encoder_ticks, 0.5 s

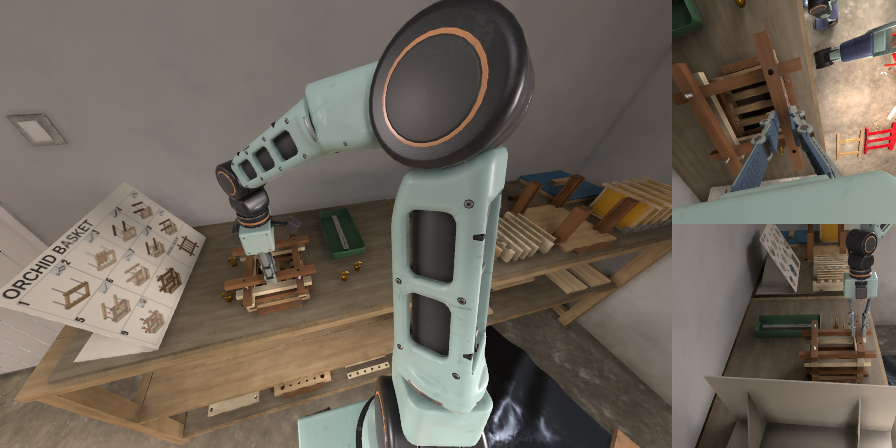R joints 13 18 49 111 -16 58 -49, 399 203 155, 0 0 -100, -100 -3 0, 19. Torso joints 303. Base. Camera 3 116 629, 75 -17 -64, -22 -98 0
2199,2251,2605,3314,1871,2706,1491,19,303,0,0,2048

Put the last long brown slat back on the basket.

2185,2270,2593,3330,1852,2677,1508,33,303,0,0,2048
